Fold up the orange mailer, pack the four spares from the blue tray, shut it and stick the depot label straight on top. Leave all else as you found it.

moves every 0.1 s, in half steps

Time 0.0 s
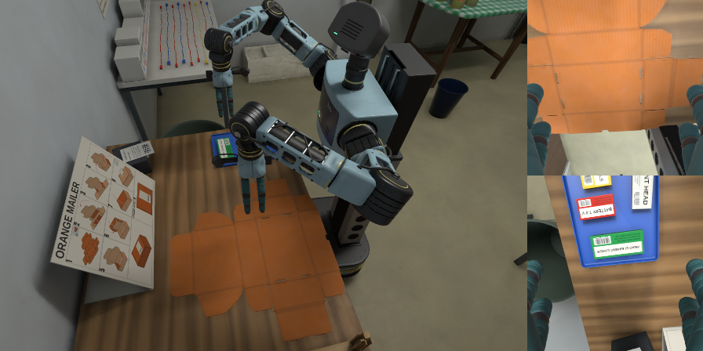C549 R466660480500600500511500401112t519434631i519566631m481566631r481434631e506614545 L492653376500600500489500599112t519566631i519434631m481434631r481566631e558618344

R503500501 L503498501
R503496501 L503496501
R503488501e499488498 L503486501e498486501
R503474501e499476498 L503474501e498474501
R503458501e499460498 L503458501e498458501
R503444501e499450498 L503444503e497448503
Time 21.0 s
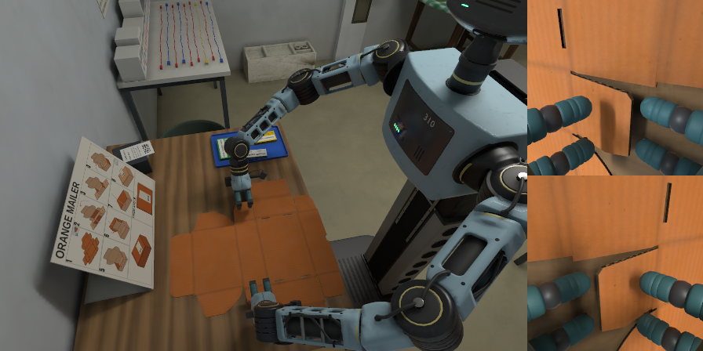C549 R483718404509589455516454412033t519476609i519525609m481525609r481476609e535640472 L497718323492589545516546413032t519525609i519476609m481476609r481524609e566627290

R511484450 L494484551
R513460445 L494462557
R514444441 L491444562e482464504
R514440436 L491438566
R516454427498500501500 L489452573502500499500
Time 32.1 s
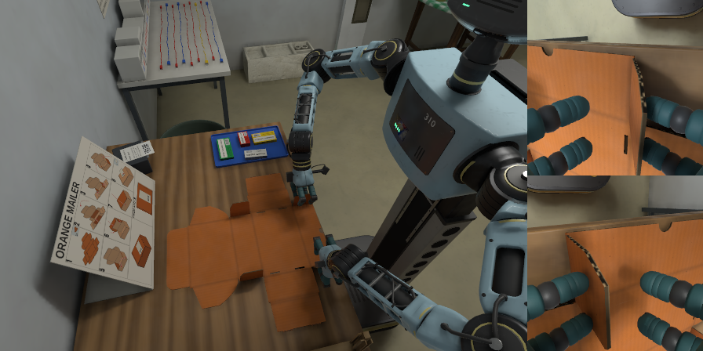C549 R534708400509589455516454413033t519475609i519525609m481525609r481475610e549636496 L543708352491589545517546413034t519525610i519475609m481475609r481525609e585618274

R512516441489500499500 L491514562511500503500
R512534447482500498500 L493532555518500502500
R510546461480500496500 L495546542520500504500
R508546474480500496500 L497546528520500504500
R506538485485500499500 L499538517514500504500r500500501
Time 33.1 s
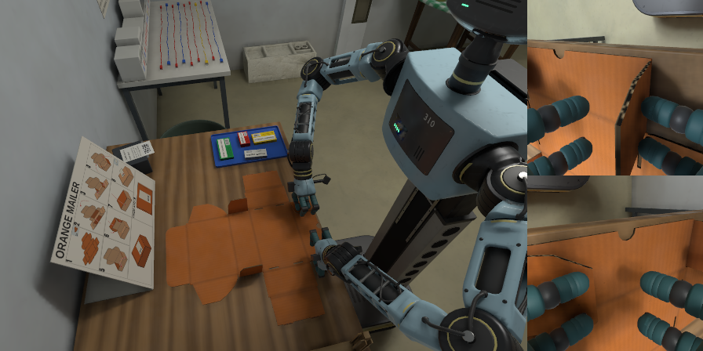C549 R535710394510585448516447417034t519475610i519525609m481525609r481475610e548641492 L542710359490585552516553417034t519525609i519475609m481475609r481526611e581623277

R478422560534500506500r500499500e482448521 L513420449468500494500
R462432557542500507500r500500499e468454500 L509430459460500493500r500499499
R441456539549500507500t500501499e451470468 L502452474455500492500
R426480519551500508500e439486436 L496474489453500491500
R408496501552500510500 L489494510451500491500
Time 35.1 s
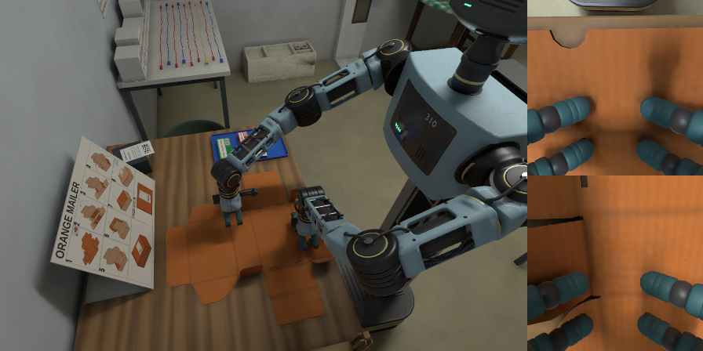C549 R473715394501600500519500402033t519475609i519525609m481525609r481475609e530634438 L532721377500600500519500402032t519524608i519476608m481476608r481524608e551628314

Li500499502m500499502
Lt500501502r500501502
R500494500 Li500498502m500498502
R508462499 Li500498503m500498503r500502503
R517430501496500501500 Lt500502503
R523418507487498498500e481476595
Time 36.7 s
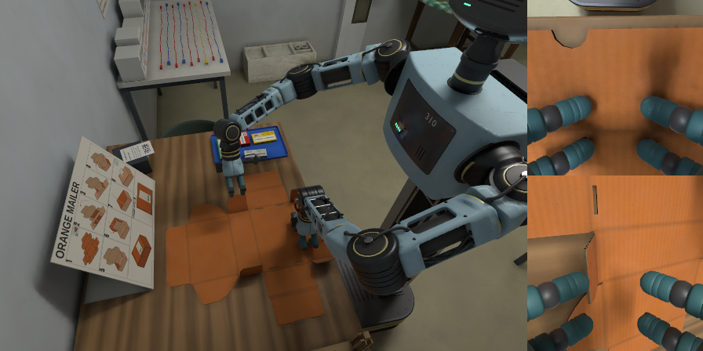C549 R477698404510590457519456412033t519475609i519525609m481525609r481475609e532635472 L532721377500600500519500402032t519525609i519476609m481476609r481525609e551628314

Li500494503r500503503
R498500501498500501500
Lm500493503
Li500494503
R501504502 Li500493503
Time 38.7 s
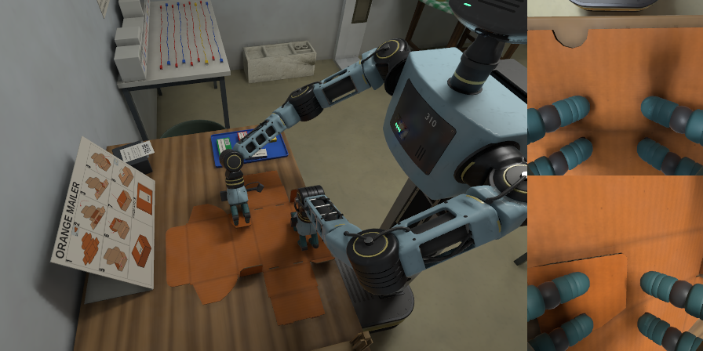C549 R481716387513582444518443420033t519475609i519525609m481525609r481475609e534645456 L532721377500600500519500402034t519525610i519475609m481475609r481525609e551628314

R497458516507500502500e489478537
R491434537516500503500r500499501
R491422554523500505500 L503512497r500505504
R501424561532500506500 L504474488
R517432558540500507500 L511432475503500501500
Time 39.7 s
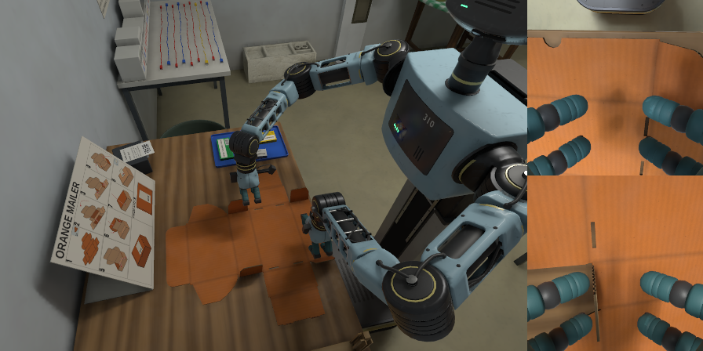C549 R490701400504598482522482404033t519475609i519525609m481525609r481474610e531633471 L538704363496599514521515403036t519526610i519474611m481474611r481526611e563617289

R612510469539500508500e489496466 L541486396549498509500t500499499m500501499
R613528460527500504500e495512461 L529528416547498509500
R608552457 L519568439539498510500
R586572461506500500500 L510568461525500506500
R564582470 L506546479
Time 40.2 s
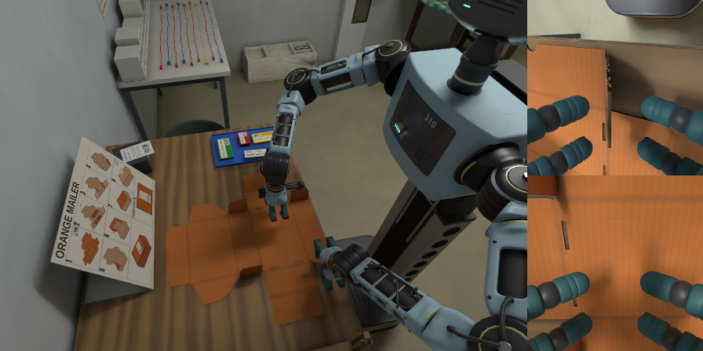C549 R508706393500600500522500402033t519475609i519525609m481525609r481474610e531636465 L544707348491591541520542411034t519525609i519475610m481475610r481525610e587618273

R540576480 L503520491505500503500
R521564489
R513556494
R506548498
R504534499
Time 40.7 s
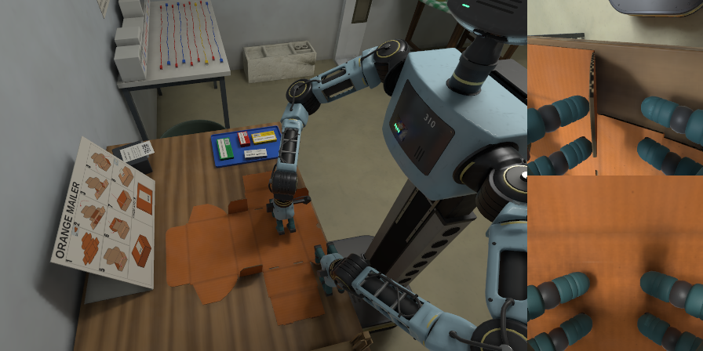C549 R515720390500600501522500402033t519475609i519525609m481525609r481474610e533642460 L544711346490589544519545413034t519525609i519475610m481475610r481525610e588619272

hold
Rr500500501
Rt500499501i500501501m500501501
hold
Ri500501502
Rt500499502m500501502
Rr500499502
Ri500502502 L499500503
Rm500502502 L497500503
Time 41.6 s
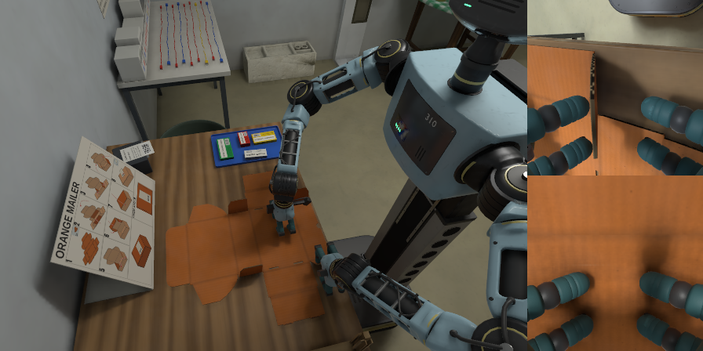C549 R515721389500600500522500402033t519475609i519524609m481524609r481475609e533643460 L544711346490589544519545413034t519525609i519475610m481475610r481525610e588619272

Rt500499502i500502502
hold
Rr500499502
Ri500503503m500502503
Rt500498503m500503503
hold
L497498516
L494496540
Rr500498502 L491490560e455508524
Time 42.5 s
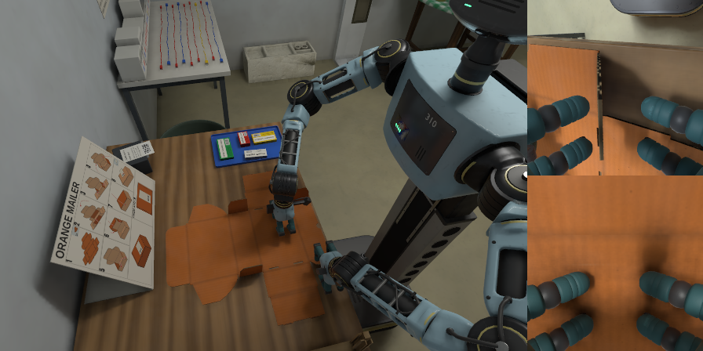C549 R515721389500600500522500402032t519475609i519524609m481524609r481475609e533643460 L544711348490589544519545413034t519525609i519475610m481475610r481525609e586619273

Ri500504503m500504503 L488480570
L485478575
L482484580503500501500
L484502577509500501500
L485524568516500503500
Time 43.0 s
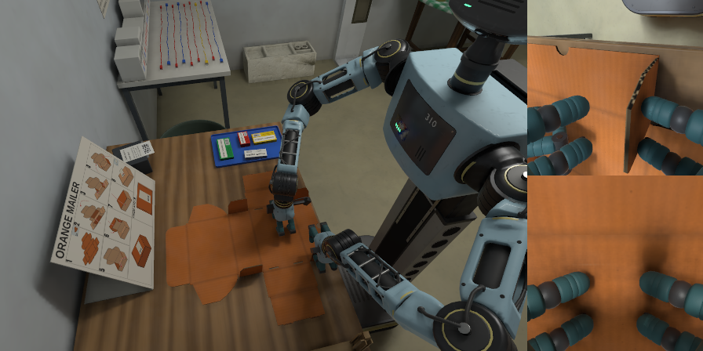C549 R515721389500600500522500402032t519475609i519524609m481524609r481475609e533643460 L541709363490589545519546413034t519525609i519475610m481475610r481525609e576622279

Rt500497502i500505503 L489540554520500504500
Rm500505503 L494550538521498506500
L496546525518498504500
L498534513
Rr500498503 L499506503503500501500
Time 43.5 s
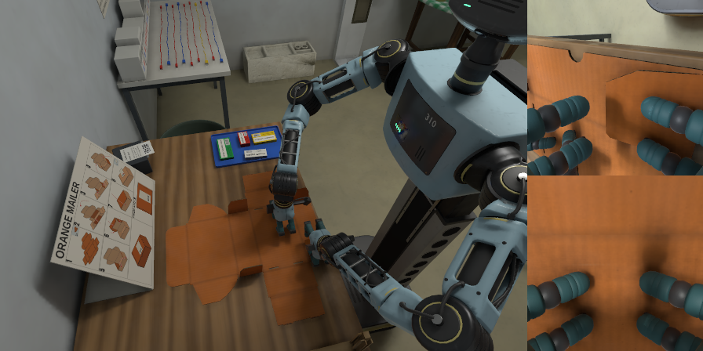C549 R515721389500600500522500402033t519475609i519524609m481524609r481475609e533643460 L539716370488583555519556419034t519525609i519475610m481475610r481525609e574629283

L501474491496500499500r500501501
L504448475489500497500e509460478
Ri500506503r500497503 L510426454482500496500t500501501r500501501e518442466
Rm500506503 L505422439473500494500r500501501
L494428430461500492500
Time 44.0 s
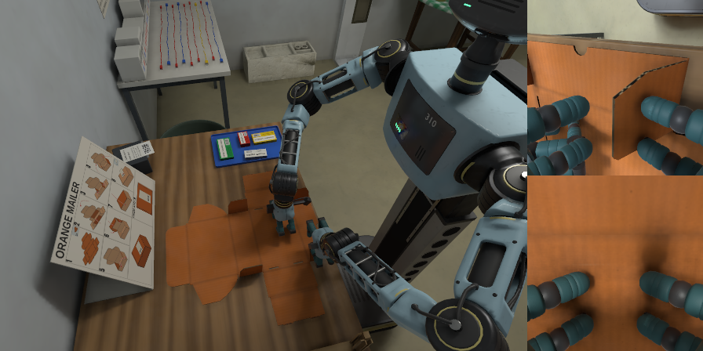C549 R515721389500600500522500402033t519475609i519524609m481524609r481475609e533643460 L540709366488586550519551416034t519525610i519475610m481475610r481525610e576622279

L472446436454502490500
L450470451449502487500
Rt500496502i500506503 L427488463447500488500
L408500470447500488500
L389502472452500489500e414484584
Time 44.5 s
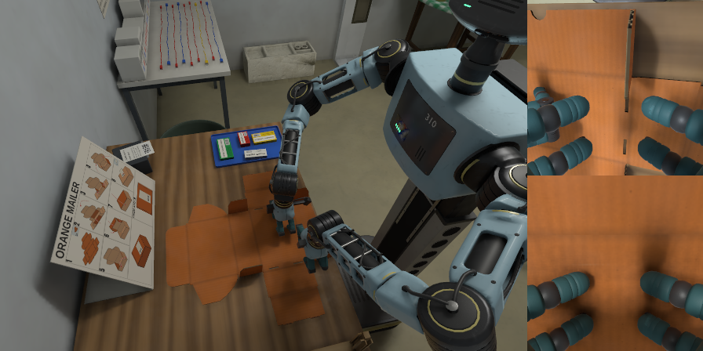C549 R515721389500600500522500402033t519475609i519525609m481525609r481475610e533643460 L530702354496598519521519404034t519525610i519475610m481475610r481526610e567614284

Ri500506503 L377502472461500492500e422490587
L373502475473500494500e436498580
L377506480e453508568
L387512483
L394520485496500501500
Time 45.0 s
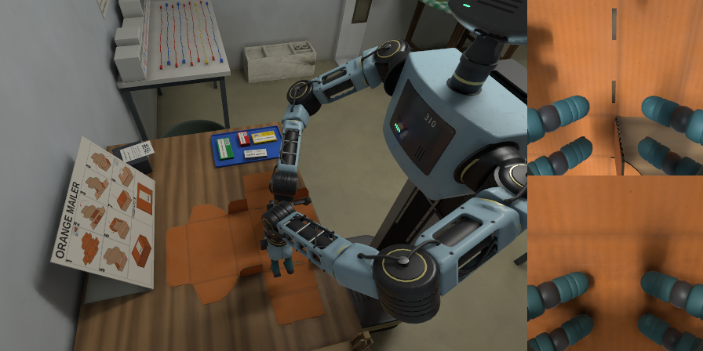C549 R515721389500600500522500402034t519475609i519525609m481525609r481475610e533643460 L507703349501600501522501402034t519525610i519475610m481475610r481526610e555615299

L398532484
L401540481
L406550477
Rr500497502 L413558472
Rt500496503 L432552474
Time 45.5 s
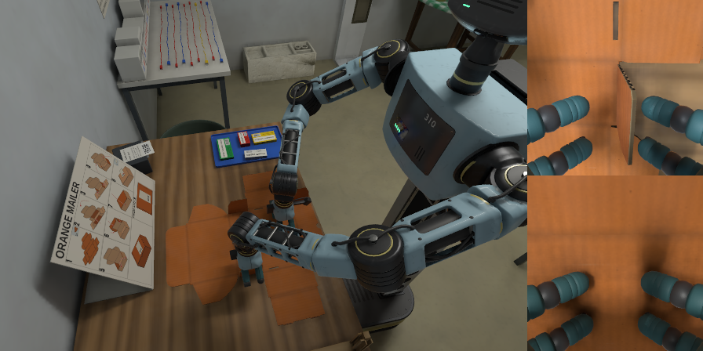C549 R515721389500600500522500402034t519475609i519525609m481525609r481475610e533643460 L487711345501600501522500402034t519525610i519475610m481475610r481526610e550624315

L460536482
hold
Rr500496503
hold
hold
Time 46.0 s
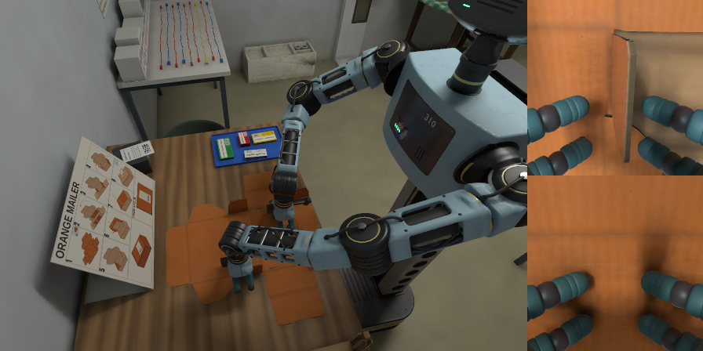C549 R515721389500600500522500402034t519475610i519525609m481525610r481475610e533643460 L482715342500600500522500402034t519525610i519475610m481475610r481526610e549629322

hold
Lm500504503r500496503
hold
L500500500m500505503r500495502
Lm500506501r500493500
Lm500507500r500493500
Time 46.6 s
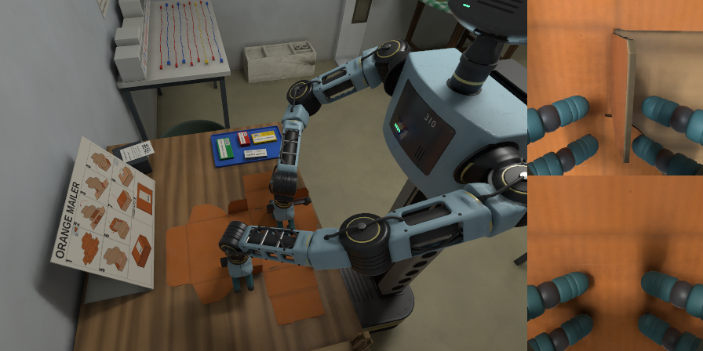C549 R515721389500600500522500402034t519475610i519525609m481525609r481475610e533643460 L482715342500600500522500402034t519525610i519475610m481480613r481520613e549629322

Rm500505503 Lm500508499r500493499
Lm500508498r500493499
Lm500508498r500493498
Lm500508498r500493498
Lm500507498r500493498
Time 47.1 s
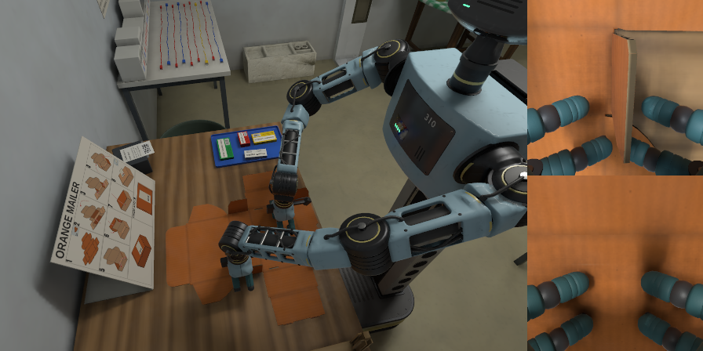C549 R515721389500600500522500402034t519475610i519525609m481525610r481475610e533643460 L482715342500600500522500402034t519525610i519475610m481491611r481510611e549629323

Lm500507497r500493498
Rr500496502 Lm500507497r500493498
Lm500507497r500493497
Ri500505503 Lm500508496r500492496
hold
Lm500508495
Lr500492495
Rt500497502 L501500497
hold
Rm500504503
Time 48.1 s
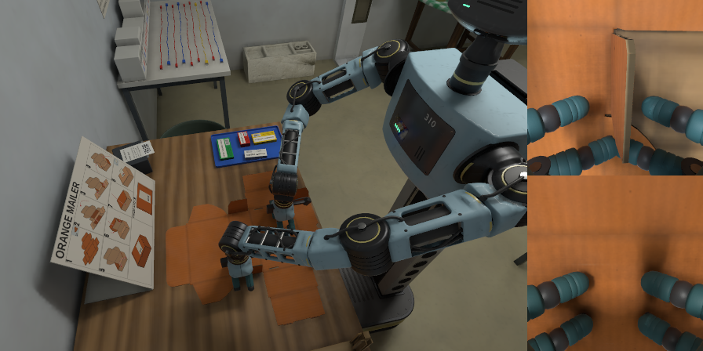C549 R515721389500600500522500402034t519475610i519525609m481525609r481475609e533643460 L482715342500600500522500402034t519525610i519475610m481495611r481506612e549629322

hold
hold
L507500502
L515498501
L520488502
L522476503501500502500e504470454
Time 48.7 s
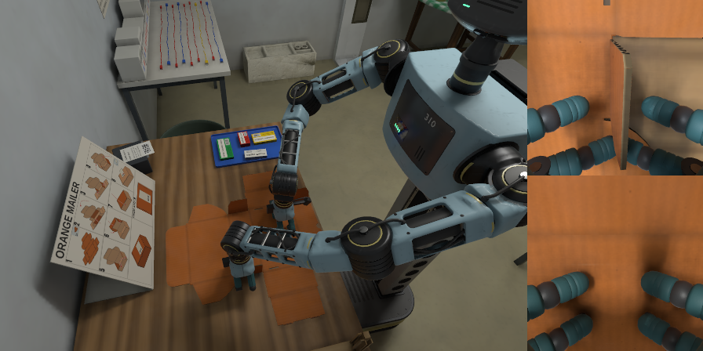C549 R515721389500600500522500402034t519475609i519525609m481525610r481475609e533643460 L484715342500600500522500402034t519525610i519475610m481495611r481506612e549628319

Ri500504504 L527464504
L534458506
L540456507498500501500m500508495r500492495
L550458511
L557464513499500503500
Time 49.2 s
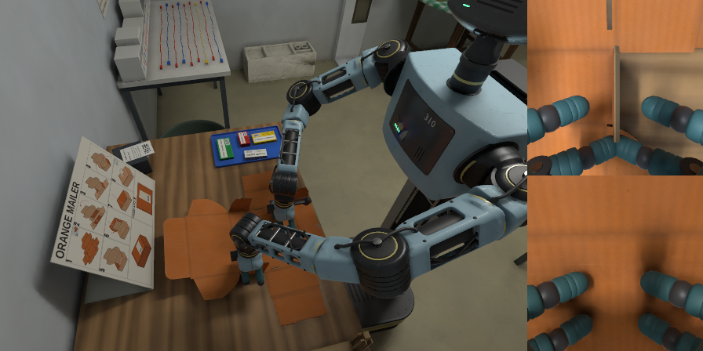C549 R515721389500600500522500403034t519475610i519525610m481525610r481475610e533643460 L490707343498600499522500402034t519525610i519475610m481496612r481506612e551620309

Rm500504503r500497502 L562470515
L565478516501500502500
Rt500498502i500504503 L566488516e517476463
L566496514500500500500m500509493r500491493
L564504514
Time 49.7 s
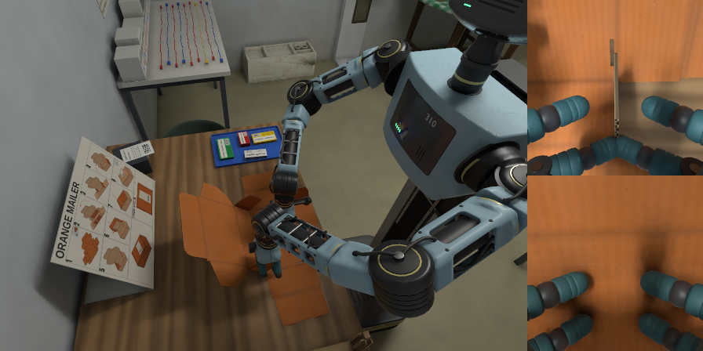C549 R515721389500600499522499403034t519475610i519525610m481526610r481475610e533643460 L501702346495600499522500402034t519525610i519475610m481497611r481506612e554614300

L557512513500500500500m500508494
Rm500503502 L550518511
L539522508m500508495
R497512505r500498502 L529526505m500508495
R493484511i500504502 L518524504499500498500m500508494
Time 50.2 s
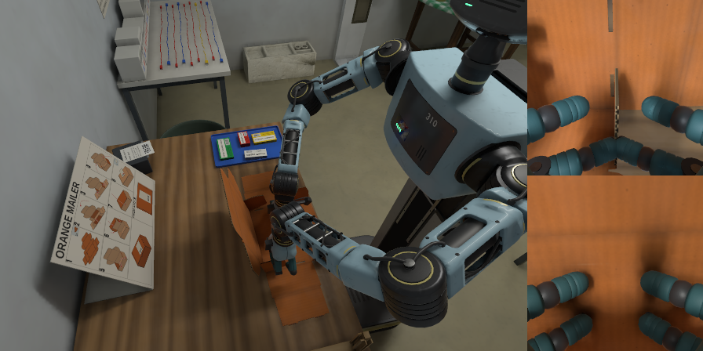C549 R515721389500600500522500403034t519475610i519525610m481526610r481475610e533643460 L511703348494600499522501402034t519525610i519475610m481496610r481506611e556613296

R489452518
R491416524t500499501m500502501r500499501
R496392531t500501499i500499499m500499499r500501499e485452549
R496400550t500502498i500498498m500498498r500502498e489450561
R485418568501500496500m500498498
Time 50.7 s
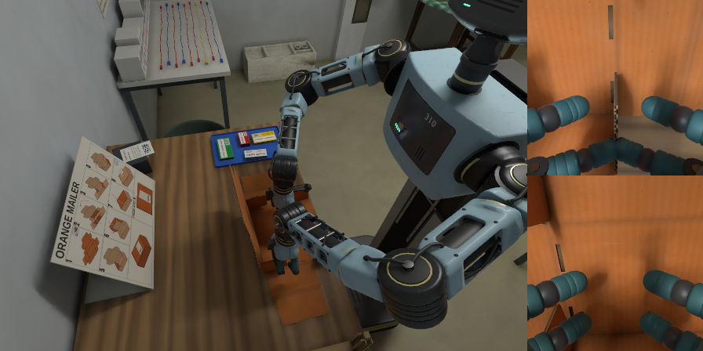C549 R514707394500600499522500402036t519474611i519527611m481527611r481474611e531637467 L512704349493600499522500402034t519525610i519475610m481496608r481506609e557614296

R459452579503500489500
R437486576504500482500i500499499 L499514498
R434522556507500477500
R449550530508500474500
R472568511506498475500
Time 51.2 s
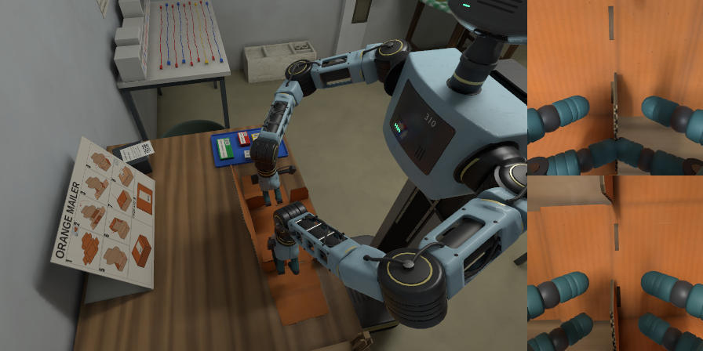C549 R504705407511599502522500402034t519475610i519525609m481525610r481475610e531633472 L512704349494600499522500403034t519525610i519475610m481496608r481506609e557614296

R490572501505500477500
R499554498503500484500
hold
hold
hold
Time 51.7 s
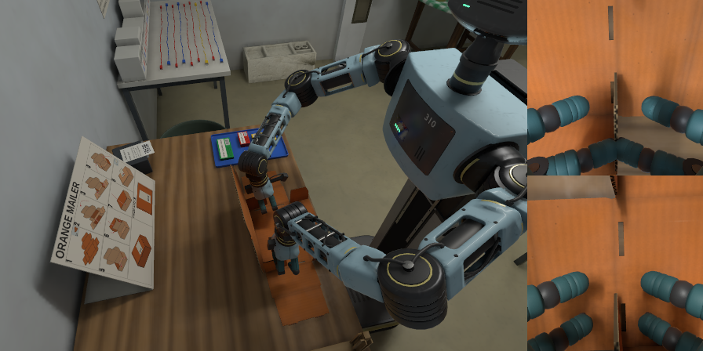C549 R504714407522597505522500402034t519475610i519525609m481525610r481475609e531637465 L512704349493600499522500402034t519525610i519475610m481496608r481506609e557614296

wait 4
R497502499
hold
R497502499
hold
hold
Rt500505506i500496503m500496503r500504503
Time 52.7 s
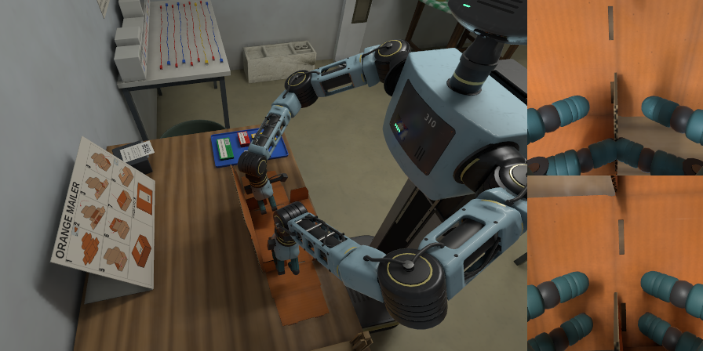C549 R503715407522597505522500402034t519475610i519525609m481525610r481475609e531637465 L512704349494600499522500402034t519525610i519475610m481496608r481506609e557614296

Rt500506506
Rt500506506i500496503m500496503r500504503
Rt500507506i500496503m500496503r500504503
Rt500507505i500496503m500496503r500504503
Rt500506505i500495503m500495503r500505503
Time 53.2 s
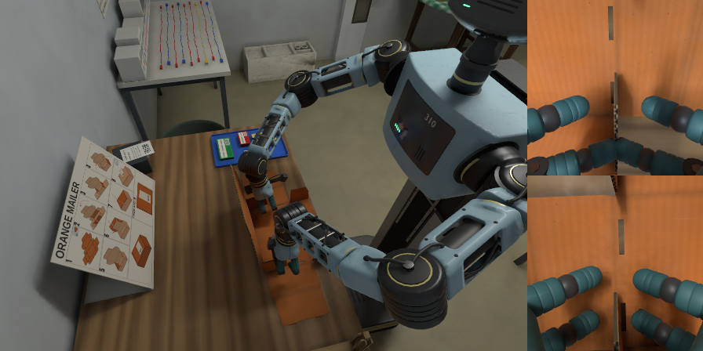C549 R503715407522598505522500402019t519484620i519520614m481520614r481480614e531637465 L512704349494600499522500402034t519525610i519475610m481496608r481506609e557614296

Rt500501505i500495502m500495502r500505502
Rt500497505i500495502m500495502r500505502
Rt500494506i500495502m500495502r500505502
Rt500493506i500495502m500495502r500505502
Rt500493505i500495502m500495502r500505502
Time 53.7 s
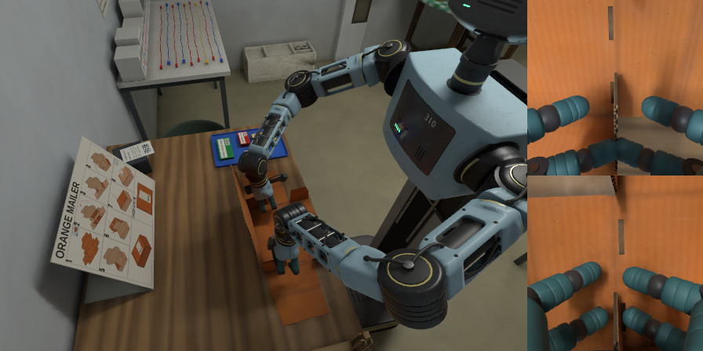C549 R503715407522598505522500402016t519481628i519513617m481513617r481487617e531637465 L512704349494600499522500402034t519525610i519475610m481496608r481506609e557614296

Ri500495502m500495502r500505502
Ri500495502m500495502r500505502
Ri500495501m500495501r500505501
Ri500495501m500495501r500505501
Ri500496501m500495501r500505501
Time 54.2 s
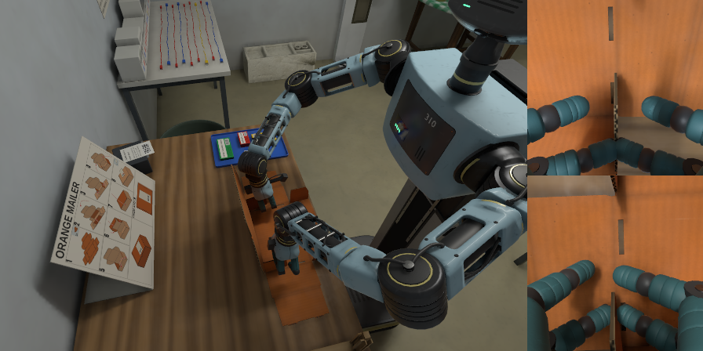C549 R503714407522598505522500402013t518476631i519506620m481508621r481492621e531637465 L512704349494600499522500402034t519525610i519475610m481496608r481506609e557614296

Ri500498502m500495501r500505501
Ri500500503m500495501r500505501
R500504500i500501503m500495501r500505501
R499508498i500502503m500494501r500506501
R499514496
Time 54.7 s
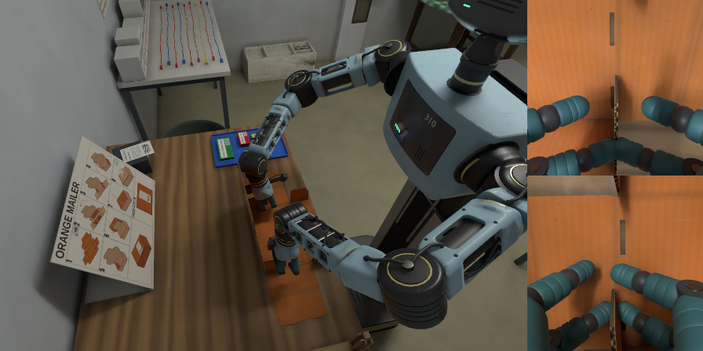C549 R503715407522598505522500402012t518476631i519505623m481508625r481493625e531637465 L512704349494600499522500402034t519525610i519475610m481496609r481506610e557614296

R499518496
R501520496
hold
Ri500503503
hold
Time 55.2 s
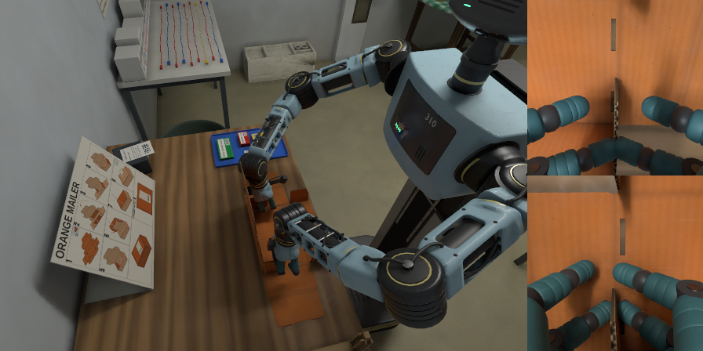C549 R503716406521598505522500402014t518476631i519506624m481507626r481493626e531638464 L512705349494600499522500402034t519525610i519475610m481495609r481506610e557614296

Ri500503503
Ri500503503
Ri500503503
Ri500504503m500491497r500508498
Rm500488493r500512493
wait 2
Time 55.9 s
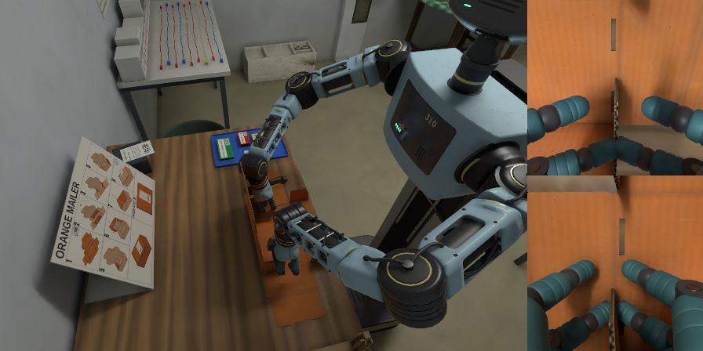C549 R503716406521598505522500402021t518476631i519513631m481506625r481492625e531638464 L512705349494600499522500402034t519525610i519475610m481495609r481506610e557614296

Rm500490495r500512495
hold
Rr500511495
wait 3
L524482502498500507500t500502502i500498502m500483502r500516501
L553462506496500514500t500502501m500477502r500522501
L589462512493500530500t500501501r500522501
L611476517491500541500r500512500e523482469
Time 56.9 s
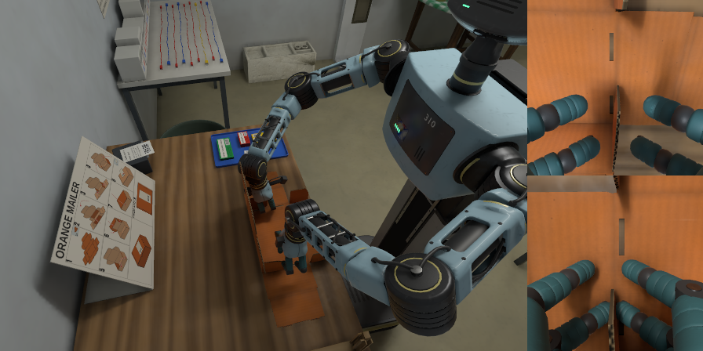C549 R503716406521598505522500402021t518476631i519513631m481506625r481492625e531638464 L518701349487599497522500402037t519527611i519473611m481478611r481523611e559611292

L617494522488502553500
L605504524488502559500
L581512521489500563500
L557518519490500565500e492580532
L541528516491500566500e504608537
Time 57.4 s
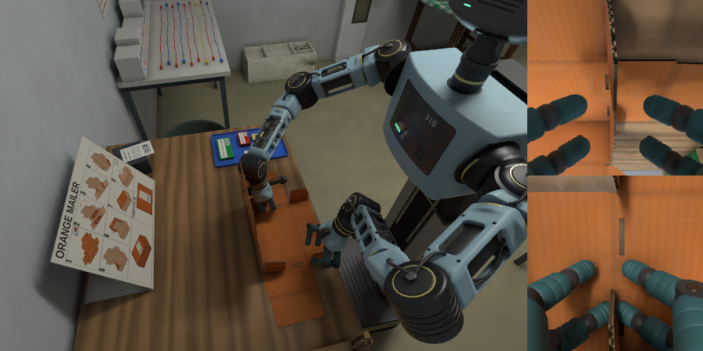C549 R503716406521598505522500402021t518476631i519513631m481506625r481492625e531638464 L536702352451587488522498402038t519527611i519473611m481473611r481527611e560617293

L532540513489500567500e519630538
L524552509488500570500e537640540
L521558506488500565500e548634543
L516546505491500547500e542598532
L511528503495502529500
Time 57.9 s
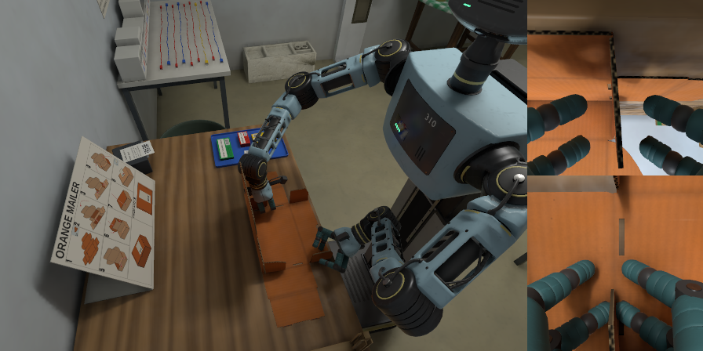C549 R503716406521598505522500402021t518476631i519513631m481506625r481492625e531638464 L540710354421558482522500403038t519527611i519473611m481473611r481527611e566642300

hold
hold
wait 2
Lt500497498i500503498m500503498r500497498
hold
Lt500497498m500503498r500497498
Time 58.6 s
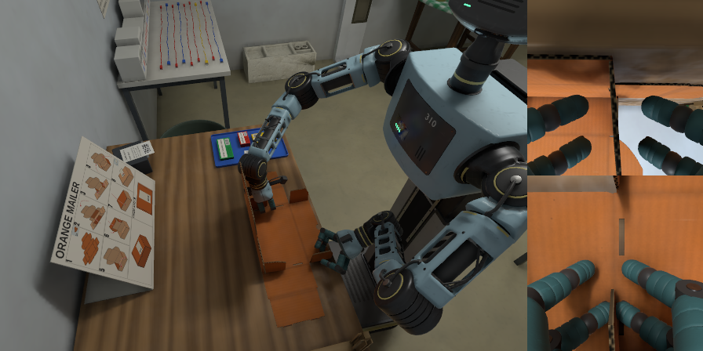C549 R503716406521598505522500402021t518476631i519513631m481506625r481492625e531638464 L541712354417553482521501402033t519524610i519475610m481475610r481525610e567645301

Lt500497499i500503499m500503499r500496499
Lt500495499i500504499m500504499r500495499
Lt500495500i500506500m500505500r500495500
Lt500495500i500505500m500505500r500495500
Lt500495500i500505500m500505500r500495500
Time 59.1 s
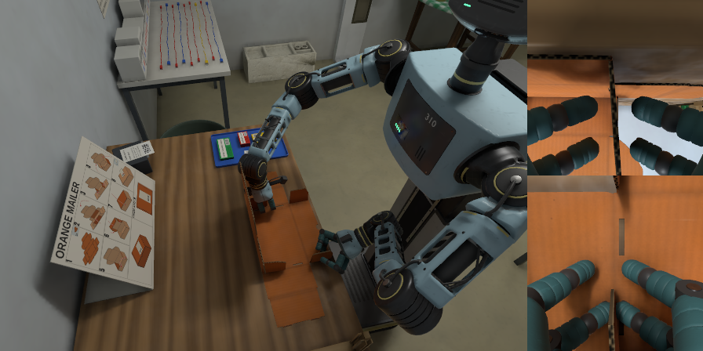C549 R503716406521598505522500402021t518476631i519513631m481506625r481492625e531638464 L541712354417553482521500402020t519518609i519481609m481481609r481519609e567645301

Lt500495500i500505500m500505500r500495500
Lt500495500i500505500m500505500r500495500
Lt500495500i500505500m500505500r500495500
Lt500495500i500505500m500505500r500495500
Lt500495500i500505500m500505500r500495500
